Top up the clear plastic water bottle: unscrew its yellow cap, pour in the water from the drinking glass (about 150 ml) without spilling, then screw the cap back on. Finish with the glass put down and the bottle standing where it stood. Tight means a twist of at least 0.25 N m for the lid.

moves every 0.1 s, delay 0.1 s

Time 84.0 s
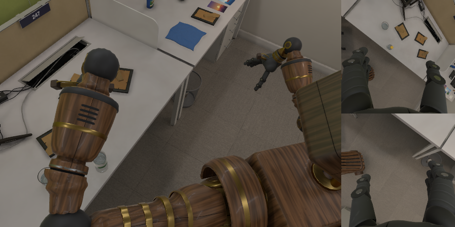C555 R628743479457590505488489599126t500425645i523574647m500574647r477574647e666721397 L454663367466591525491470595126t500576645i523426647m500426647r477426647e465641272

hold
Ri500503499r500503499
Ri500511495r500511495
Ri500517491r500517491
Ri500519489r500519489
Ri500514491r500514491
Ri500512491r500512491
Ri500509493r500509493
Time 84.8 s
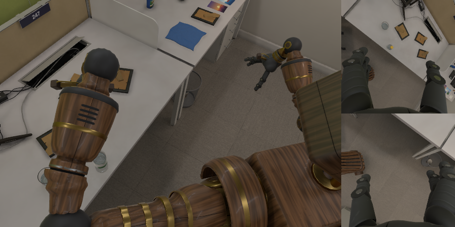C555 R628743479457590505488489599126t500424645i523594636m500574647r477594636e666721397 L454663367466591525491470595126t500576645i523426647m500426647r477426647e465641272

hold
Ri500504497r500504497
R500502500 L500502500e500502500
R500507500e500508500 L500507500e500508500
R500514500e500515500 L500514500e500515500
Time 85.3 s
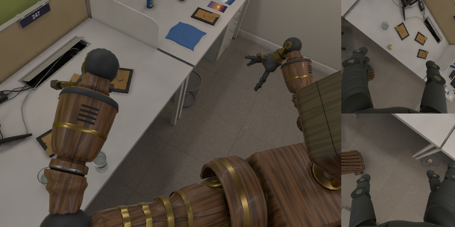C555 R628744479457590505488489599126t500424645i523603629m500574647r477603629e666722397 L454664367466591525491470595126t500576645i523426647m500426647r477426647e465642273

R500521500e500520499 L500521499e498526502
R500526500e500523499 L500526499e494540505
R500525500e500523499 L500525500e495536505
R500521500e500521499 L500522500e499524502
R500519499e500520500 L500519499e501518499
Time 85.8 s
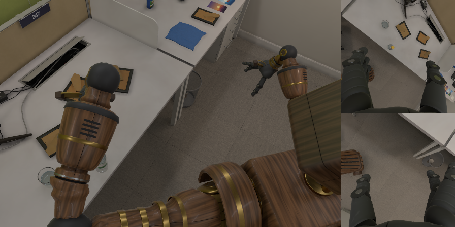C555 R628756479457590505488489599126t500424645i523603629m500574647r477603629e666734397 L454676367466591525491470595126t500576645i523426647m500426647r477426647e463659274

R501520499e500521500 L501520499e500522500
R501519499e500521500 L501519499e501518499
R500520500e500521500 L500520500e500520500
R499520500e500520500 L500520500e500521500
R500518499e500520500 L500519499e500519500
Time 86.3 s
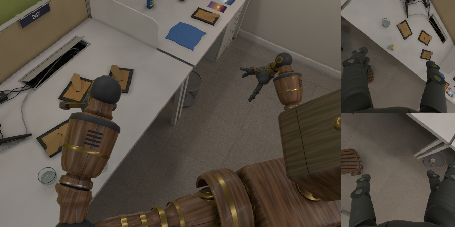C555 R628768479457590504488489599126t500424645i523603629m500574647r477603629e665745397 L454688367466591525491470595126t500576645i523426647m500426647r477426647e464670274

R500514499e500518501 L500515498e505506495
R502508500e500514502 L501508500e509490492
hold
hold
L500500500
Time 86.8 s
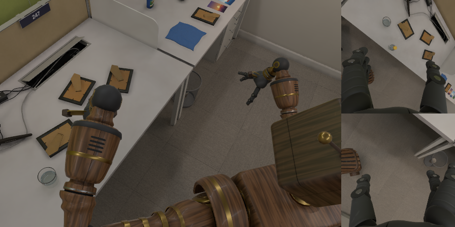C555 R628773479457590505488489599126t500424645i523603629m500574647r477603629e666751397 L454693367466591525491471595126t500576645i523426647m500426647r477426647e466669272

hold
hold
R499500500t500508500m500492500 L499503499500498498500t500491500i500509500m500509500r500509500
Rt500512500m500488500 L499507499499497495500t500488500i500512500m500512500r500512500
Rt500511500m500489500 L497513500498495490500t500489500i500511500m500511500r500511500
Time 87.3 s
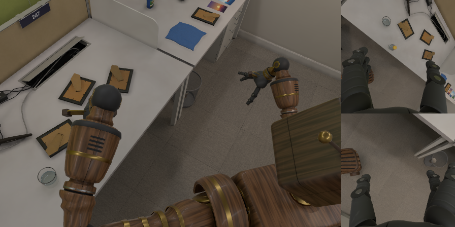C555 R628773479457590505488489599123t500428646i523603629m500569647r477603629e666751397 L454694367467591524489471595123t500572646i523431647m500431647r477431647e465671273

Rt500509499m500490499 L495519500498492486500t500496501i500499500m500499500r500499500
Rt500508499m500489499 L495526500497488481500t500489502i500504501m500504501r500504501
Rt500507500m500489500 L495531499496486477500t500500499i500503500m500503500r500503500
Rt500506500m500488500 L496533499495485476500t500499499i500503500m500503500r500503500
Rt500507500m500487500 L499533499495485477500t500501499i500499500m500499500r500499500
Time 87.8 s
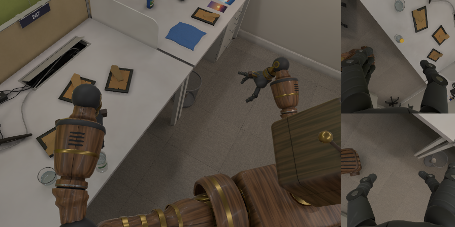C555 R628773479457590505488489599093t500441645i523603629m500552647r477603629e665751397 L452707367496599514463486592104t500561646i523439647m500439647r477439647e463675278

Rt500508500m500488500 L500532499495484477500t500489501i500505501m500505501r500505501
Rt500508500m500488500 L501531499495484477500t500499499i500501499m500501499r500501499
Rt500509500m500488500 L502531498495484477500t500494501i500503500m500503500r500503500
Rt500509500m500495500 L503530498495483477500t500504499i500498499m500498499r500498499
Rt500509500m500495500 L504530498494483478500
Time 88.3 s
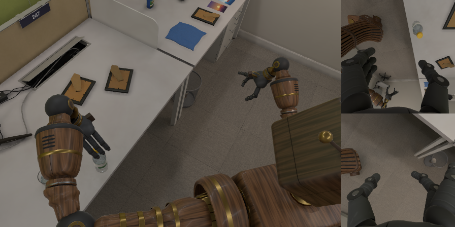C555 R628773479457590505488489599066t500451645i523603629m500535647r477603629e665751397 L454725366536593508437518576099t500558646i523441647m500441647r477441647e461684282

Rt500509500 L504529498494483478500t500504499
Rt500509500 L505528498494483478500e499519501
Rt500503500 L505528499494483478500e499515500
Rt500507499i500498502m500487497r500498502 L505528499494483479500e500514499
Rt500503500i500500499m500499500r500500499 L505527500494482479500e500509500
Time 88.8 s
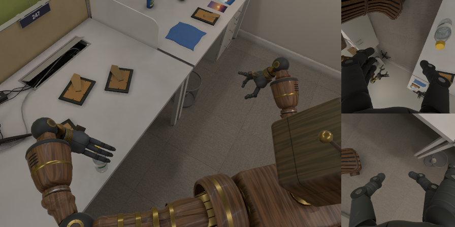C555 R628773479457590505488489599053t500461645i523603629m500532647r477603629e665751397 L457740366568572514432554549104t500562645i523440647m500440647r477440647e460693283

Rt500505499 L506526499494482479500e500505501
Rt500504500 L506526499495482479500e500505501
Ri500504497r500504497 L505525499495482479500e500503499
Ri500504496r500504496 L504524498495481479500e500506499
L504523498495481479500e502515493
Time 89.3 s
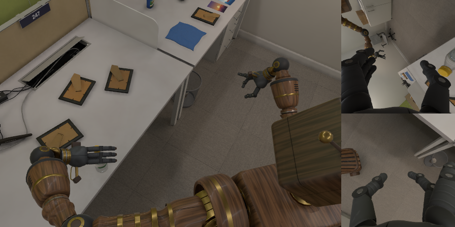C555 R628773479457590505488489599046t500466645i523601631m500530647r477601631e665751397 L460754365583544534448583519104t500562645i523440647m500440647r477440647e460696283

Ri500501499r500501499 L504522497495481479500e504522488
L504521498495481479500e505522486
L504520498496481480500e506519486
L505520498496481480500e506517485
L505518499496481479500e507515485
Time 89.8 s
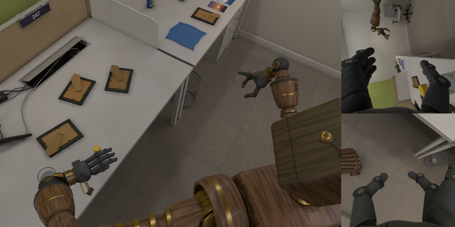C555 R628773479457590505488489599045t500467645i523603629m500530647r477603629e665751397 L462765365578516560482598497104t500562645i523440647m500440647r477440647e462707275

L504516499497480479500e507514485
L503515499497480479500e508512484
L504514498497481479500e508511484
L503513499498481480500
L503511499498480480500
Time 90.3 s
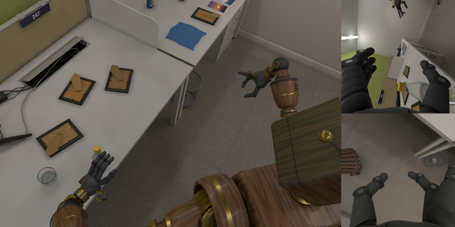C555 R628773479457590504488490599045t500467645i523603629m500530647r477603629e666751397 L464773365553495584525596490104t500562645i523440647m500440647r477440647e466714267

L503509498498480479500
R499500500 L502509498498480479500
L501509499499481479500
L501507500499481479500
L501505500500481479500
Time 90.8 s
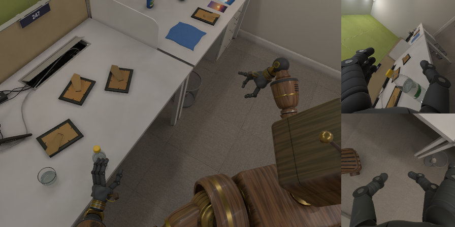C555 R628773479457590504488489599045t500467645i523603629m500530647r477603629e665751397 L463778365514485598562578503104t500562645i523440647m500440647r477440647e471719258

L502505500500481479500
R501500500 L502504500500481478500
R501500500 L501504502500482478500
L500504503501482478500
L500503503501482478500
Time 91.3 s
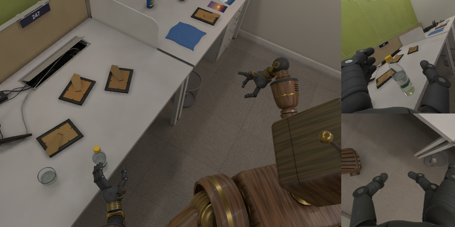C555 R628773479457590505488489599045t500467645i523603629m500530647r477603629e666751397 L463781365474489596583547528104t500562645i523440647m500440647r477440647e479726250

R500499500 L499502503501482478500
L498503505502482478500
L497505506502482478500
L496506505501485481500
L497506504501488485500
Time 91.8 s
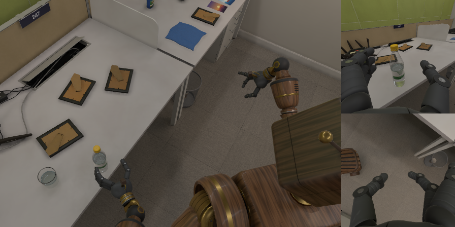C555 R628773479457590505488489599045t500467645i523603629m500530647r477603629e666751397 L461783368442505581581511557104t500562645i523440647m500440647r477440647e487737248

L498504503500492489500
L498503502500495493500
hold
L500500501500499499500
hold
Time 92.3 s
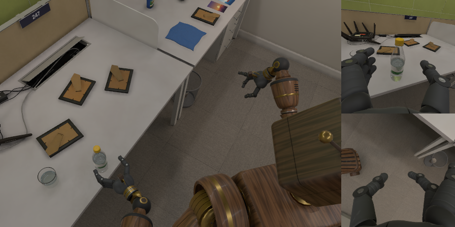C555 R628773479457590505488489599045t500467645i523603629m500530647r477603629e666751397 L460786369435514575575500566104t500562645i523440647m500440647r477440647e489741248

hold
L500500499
hold
hold
L500500499
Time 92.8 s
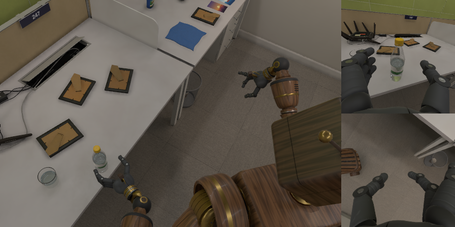C555 R628773479457590504488490599045t500467645i523603629m500530647r477603629e665751397 L460786369435514574575500566104t500562645i523440647m500440647r477440647e490741248

hold
hold
R502500501
R503500501 L501499504
hold
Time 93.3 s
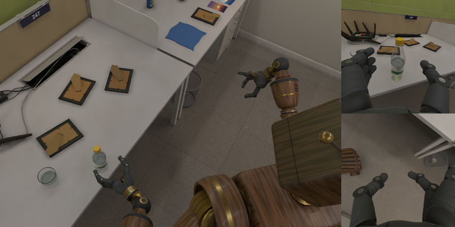C555 R628773479457590505488489599045t500467645i523603629m500530647r477603629e666751397 L460786369435514575575500566104t500562645i523440647m500440647r477440647e490742248

hold
hold
hold
L498507501t500494500i500505500m500505500r500505500
L495515503
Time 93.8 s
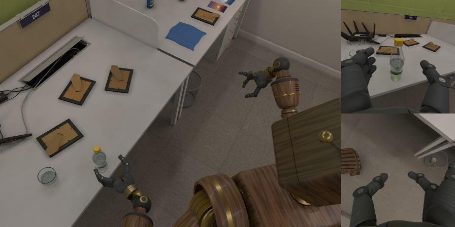C555 R629773479457590505489489599045t500467645i523603629m500530647r477603629e666751397 L460787370435514575575500566103t500561645i523440647m500440647r477440647e491744248

L492525507
L490535510i500505500m500505500r500505500
L488541512
L487542514t500499500
L485537516t500498500
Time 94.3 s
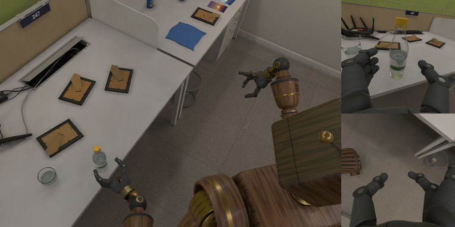C555 R628773479457590505488489599045t500467645i523603629m500530647r477603629e666751397 L454805376435514574575500566091t500556645i523447647m500447647r477447647e507762256

L483529518t500499500i500502500m500502500r500502500
L482519519t500493500i500505500m500505500r500505500
L482509519t500498500i500501500m500501500r500501500
L486503514i500499500m500499500r500499500
L491501509
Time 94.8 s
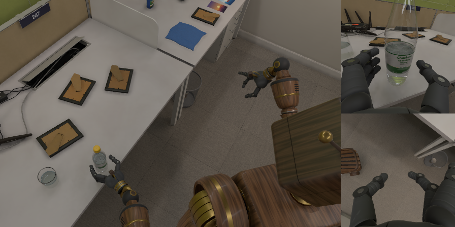C555 R628773479457590505488489599045t500467645i523603629m500530647r477603629e666751397 L446815386435514575575500566085t500553645i523450647m500450647r477450647e509770269

L496500504
hold
R500499499 L500499499
hold
R500500500 L500500500
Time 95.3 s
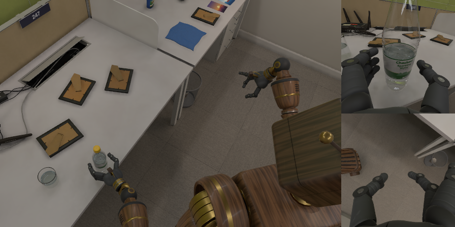C555 R629773479457590505489489599045t500467645i523603629m500530647r477603629e666751397 L445815387435514575575500566087t500553645i523448647m500448647r477448647e508770271

R499500501 L499500500
R499500501 Lt500492500i500508500m500508500r500508500
Lt500488500i500512500m500512500r500512500
Li500512500m500512500r500512500
Lt500492500i500512500m500512500r500512500
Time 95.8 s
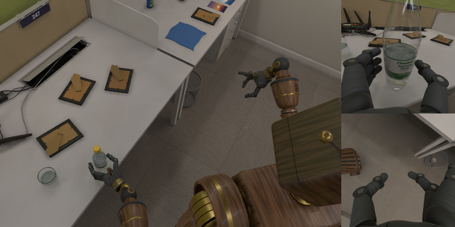C555 R628773479457590505488489599045t500467645i523603629m500530647r477603629e666751397 L445815387435514574575500566069t500545645i523458647m500458647r477458647e508770271

Lt500495500i500512500m500512500r500512500
Lt500496500i500512500m500512500r500512500
Lt500492500i500508500m500508500r500512500
Lt500489498i500503499m500503499r500503499
Lt500476495i500507498m500507498r500507498
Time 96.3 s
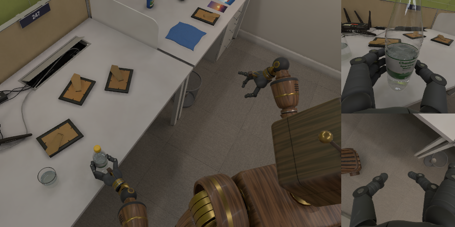C555 R628773479457590505488489599045t500467645i523603629m500530647r477603629e666751397 L444815387435514574575500566057t500543645i523468647m500468647r477468647e508770271

Lt500466491i500513497m500512497r500512497
Lt500469492i500514497m500514497r500514497
Lt500468491i500518496m500518496r500518496
Lt500470491
hold
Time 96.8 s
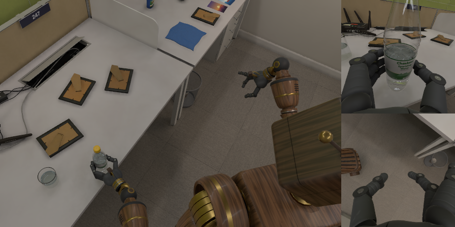C555 R628773479457590504488489599045t500467645i523603629m500530647r477603629e666751397 L445815387435514574575500566053t500538644i523467647m500467647r477467647e508770271

hold
hold
hold
L501500498
hold
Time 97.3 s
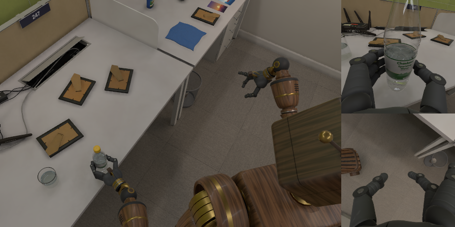C555 R628773479457590505488489599045t500467645i523603629m500530647r477603629e666751397 L445815387435514574575500566053t500538644i523467647m500467647r477467647e508770270

hold
hold
L500492499
L502484500500501500500
L509475506500503500500
